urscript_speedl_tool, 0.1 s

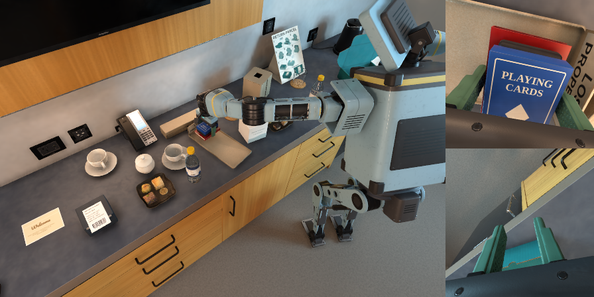R 888 903 1270, 0 100 -1, -99 0 -17, 36. L -81 1033 1001, -1 100 0, -72 -1 70, 79. Base. Camera 1082, 0 76 65, 100 0 0

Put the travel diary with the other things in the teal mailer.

speedl(in_tool([0.000, 0.000, 0.000, 0.00, 0.00, 0.00]), a=5) # right
rq_move(172) # right
speedl(in_tool([-0.023, -0.014, -0.241, 0.00, 0.00, 0.00]), a=5) # left
rq_move(97) # left
set_base([0.000, 0.000, 0.00])
